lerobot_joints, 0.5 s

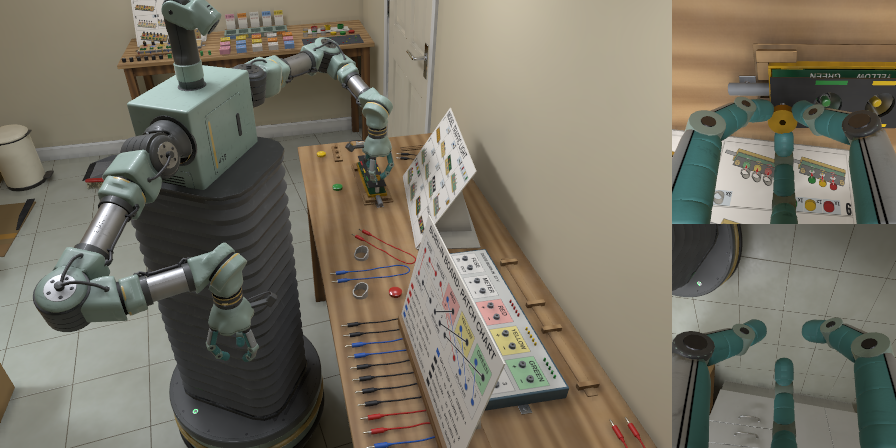R joints 16 75 -30 131 106 -111 157, 302 -384 107, -2 -2 -100, 29 -96 1, 35, tips 0 -25 147, 22 13 147, -22 13 147. L joints 79 81 -103 115 -125 82 163, 346 447 90, -1 0 -100, -87 49 1, 19, tips 0 16 146, 16 -9 146, -16 -9 146. Torso joints 432. Base. Camera 838 -1031 1016, -33 74 -58, 93 37 -4
{"right_j1.pos": 15.9, "right_j2.pos": 74.7, "right_j3.pos": -30.5, "right_j4.pos": 131.4, "right_j5.pos": 105.6, "right_j6.pos": -110.8, "right_j7.pos": 156.8, "right_grip.pos": 25, "right_thumb_x.pos": 0.0, "right_thumb_y.pos": -25.4, "right_thumb_z.pos": 147.0, "right_index_x.pos": 21.8, "right_index_y.pos": 13.4, "right_index_z.pos": 146.8, "right_middle_x.pos": -22.3, "right_middle_y.pos": 13.1, "right_middle_z.pos": 146.9, "left_j1.pos": 78.5, "left_j2.pos": 81.5, "left_j3.pos": -103.0, "left_j4.pos": 114.6, "left_j5.pos": -125.2, "left_j6.pos": 81.7, "left_j7.pos": 162.7, "left_grip.pos": 14, "left_thumb_x.pos": 0.0, "left_thumb_y.pos": 16.4, "left_thumb_z.pos": 146.4, "left_index_x.pos": 16.0, "left_index_y.pos": -9.3, "left_index_z.pos": 146.3, "left_middle_x.pos": -15.7, "left_middle_y.pos": -9.0, "left_middle_z.pos": 146.1, "t1.pos": 432.2, "forward.pos": 0.0, "left.pos": 0.0, "turn_left.pos": 0.0}

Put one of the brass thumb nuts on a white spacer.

{"right_j1.pos": 15.9, "right_j2.pos": 74.7, "right_j3.pos": -30.5, "right_j4.pos": 131.4, "right_j5.pos": 105.6, "right_j6.pos": -110.9, "right_j7.pos": 156.8, "right_grip.pos": 25, "right_thumb_x.pos": 0.0, "right_thumb_y.pos": -25.4, "right_thumb_z.pos": 147.0, "right_index_x.pos": 22.0, "right_index_y.pos": 13.3, "right_index_z.pos": 147.0, "right_middle_x.pos": -22.3, "right_middle_y.pos": 13.2, "right_middle_z.pos": 147.0, "left_j1.pos": 76.0, "left_j2.pos": 80.4, "left_j3.pos": -103.5, "left_j4.pos": 113.1, "left_j5.pos": -125.4, "left_j6.pos": 78.2, "left_j7.pos": 164.2, "left_grip.pos": 3, "left_thumb_x.pos": 0.0, "left_thumb_y.pos": 9.0, "left_thumb_z.pos": 143.0, "left_index_x.pos": 6.7, "left_index_y.pos": -4.0, "left_index_z.pos": 141.9, "left_middle_x.pos": -6.1, "left_middle_y.pos": -3.2, "left_middle_z.pos": 141.1, "t1.pos": 432.2, "forward.pos": 0.0, "left.pos": 0.0, "turn_left.pos": 0.0}
